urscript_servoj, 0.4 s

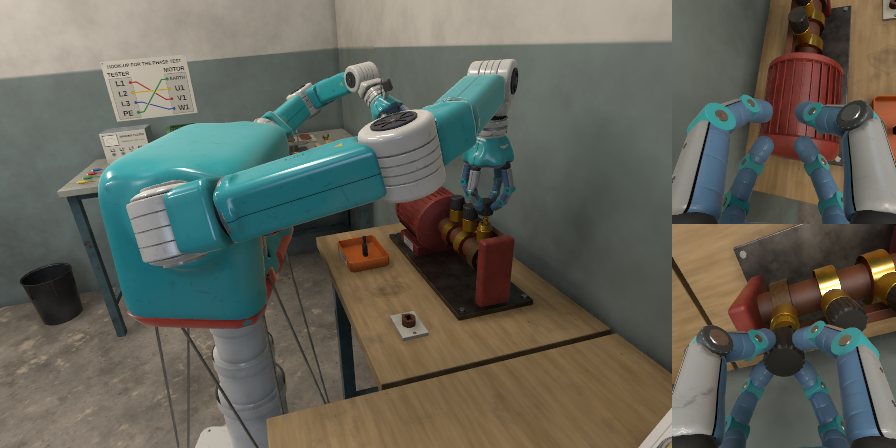R joints 105 25 -69 61 -82 100 -165, 533 -33 210, 1 0 -100, 72 70 0, 23, tips 0 -17 121, 17 0 122, 0 19 122, -19 0 122. L joints 48 94 -17 130 -73 55 -63, 419 246 274, 49 -57 -66, -56 -78 26, 28, tips 0 20 123, 20 0 124, 0 -21 123, -21 0 123. Torso joints 341. Base. Camera 320 -767 505, -8 91 -40, 100 6 -8
servoj([1.8340, 0.4322, -1.2130, 1.0676, -1.4262, 1.7419, -2.8752]) # right
rq_move(208) # right
set_thumb([0.000, -0.017, 0.121]) # right
set_index([0.017, 0.000, 0.122]) # right
set_middle([0.000, 0.019, 0.122]) # right
set_ring([-0.019, 0.000, 0.122]) # right
servoj([0.8445, 1.6454, -0.2981, 2.2704, -1.2656, 0.9628, -1.1045]) # left
rq_move(199) # left
set_thumb([0.000, 0.020, 0.123]) # left
set_index([0.020, 0.000, 0.124]) # left
set_middle([0.000, -0.021, 0.123]) # left
set_ring([-0.021, 0.000, 0.123]) # left
set_torso([0.341])
set_base([0.000, 0.000, 0.0000])

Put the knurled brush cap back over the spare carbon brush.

servoj([1.8289, 0.4302, -1.2162, 1.0657, -1.4315, 1.7345, -2.8747]) # right
rq_move(239) # right
set_thumb([-0.001, -0.004, 0.114]) # right
set_index([-0.003, 0.003, 0.111]) # right
set_middle([-0.006, -0.008, 0.105]) # right
set_ring([0.010, 0.003, 0.103]) # right
servoj([0.8490, 1.6420, -0.3013, 2.2686, -1.2674, 0.9673, -1.1022]) # left
rq_move(198) # left
set_base([0.000, 0.000, 0.0004])
